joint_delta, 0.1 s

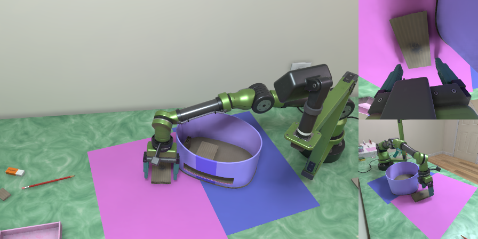R joints -52 71 -2 32 -16 87 76, 370 505 34, -5 13 -99, -80 -60 -4, 88. Camera -122 1076 971, 44 -60 -67, -79 -61 2

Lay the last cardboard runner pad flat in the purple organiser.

R501508503510508475507500
